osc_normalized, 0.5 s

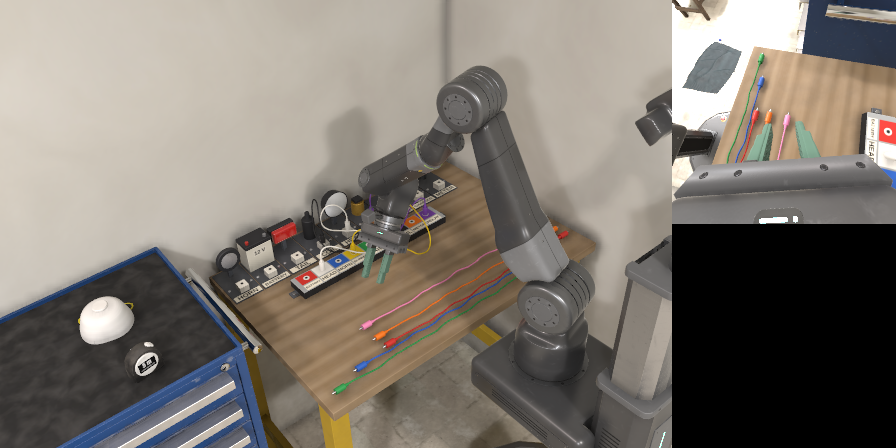R 450 168 142, -17 53 -83, 95 30 0, 32. Base. Camera -547 873 1205, 68 -42 -59, -58 -81 -9

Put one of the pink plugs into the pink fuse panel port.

[-0.048, 0.172, -0.438, 0.297, 0.050, -0.398, 0.41, 0.000, 0.000, 0.000]
